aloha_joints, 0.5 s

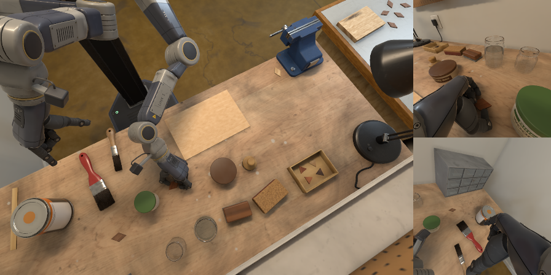R joints -61 83 52 92 -97 -97 34, 496 -133 1153, 7 13 -99, 45 -89 -8, 72, tips 15 -12 123, 15 106 124, 6 44 75, -10 40 66, -21 39 60. L joints 4 53 -64 59 4 -66 112, 674 15 876, 36 -36 -86, -70 -71 0, 20, tips 17 -22 106, 17 -71 107, 6 -43 74, -10 -40 66, -22 -39 59. Torso joints 609. Camera 766 87 1623, -25 15 -96, 48 88 1
[0.067, 0.922, -1.125, 1.021, 0.064, -1.157, 1.954, 0.21, 0.017, -0.022, 0.106, 0.017, -0.071, 0.107, 0.006, -0.043, 0.074, -0.010, -0.040, 0.066, -0.022, -0.039, 0.059, -1.057, 1.450, 0.912, 1.597, -1.690, -1.701, 0.591, 0.75, 0.015, -0.012, 0.123, 0.015, 0.106, 0.124, 0.006, 0.044, 0.075, -0.010, 0.040, 0.066, -0.021, 0.039, 0.060, 0.609]

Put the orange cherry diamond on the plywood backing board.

[0.058, 0.926, -1.123, 1.013, 0.066, -1.168, 1.952, 0.12, 0.018, -0.029, 0.104, 0.018, -0.065, 0.106, 0.006, -0.043, 0.071, -0.010, -0.040, 0.064, -0.021, -0.039, 0.057, -1.056, 1.451, 0.912, 1.595, -1.691, -1.701, 0.592, 0.75, 0.015, -0.012, 0.123, 0.015, 0.106, 0.124, 0.006, 0.044, 0.075, -0.010, 0.040, 0.066, -0.021, 0.039, 0.060, 0.609]
